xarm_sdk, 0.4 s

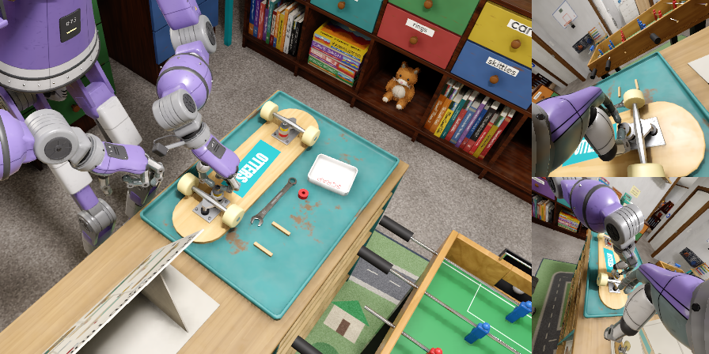R 332 -139 178, 0 0 -100, 50 87 0, 74, tips 15 2 124, 23 91 125, 7 91 126, -10 40 66. L 423 26 68, -1 0 -100, -95 -30 1, 6, tips 18 -31 107, 18 -59 108, 6 -45 63, -10 -43 56. Base. Camera 827 -477 967, -30 53 -79, 80 59 9
right.set_servo_cartesian([332.0, -139.2, 177.6, 179.9, -0.1, 150.2])
right.set_gripper_position(658)
right.move_thumb(15.2, 1.9, 124.3)
right.move_index(23.4, 91.4, 125.3)
right.move_middle(6.5, 91.0, 125.5)
right.move_ring(-10.3, 39.8, 65.7)
left.set_servo_cartesian([423.0, 25.8, 68.1, 179.6, -0.2, -72.5])
left.set_gripper_position(51)
left.move_thumb(18.1, -31.2, 106.6)
left.move_index(18.4, -59.4, 108.3)
left.move_middle(6.1, -44.5, 63.2)
left.move_ring(-10.0, -42.7, 55.6)
base.move(0.0, 0.0, 0.0)

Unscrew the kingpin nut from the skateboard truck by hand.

right.set_servo_cartesian([332.1, -138.8, 177.6, 180.0, -0.1, 150.1])
right.set_gripper_position(660)
right.move_thumb(15.2, 1.8, 124.3)
right.move_index(23.2, 91.5, 125.3)
right.move_middle(6.0, 91.2, 125.3)
right.move_ring(-10.3, 39.9, 65.7)
left.set_servo_cartesian([425.8, 24.7, 67.9, 179.9, -0.2, -126.4])
left.set_gripper_position(73)
left.move_thumb(17.1, -30.6, 106.6)
left.move_index(17.5, -63.9, 108.2)
left.move_middle(6.1, -43.9, 70.9)
left.move_ring(-10.0, -40.4, 64.0)
base.move(-0.2, -0.1, 0.0)
